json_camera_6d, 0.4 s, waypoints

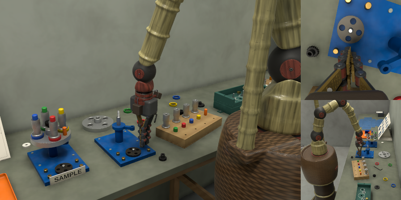R -27 156 1161, -2 93 38, -80 -24 55, 0. Base. Camera 618, 1 -93 -37
{"arm": {"position": [-0.027, 0.156, 1.161], "rotation": [-0.600, 0.292, -0.745, -0.800, -0.243, 0.549], "gripper": 0.000}, "base": [0.000, 0.000, 0.000]}

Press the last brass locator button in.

{"arm": {"position": [-0.028, 0.158, 1.163], "rotation": [-0.602, 0.293, -0.743, -0.799, -0.232, 0.555], "gripper": 0.000}, "base": [0.000, 0.000, 0.000]}
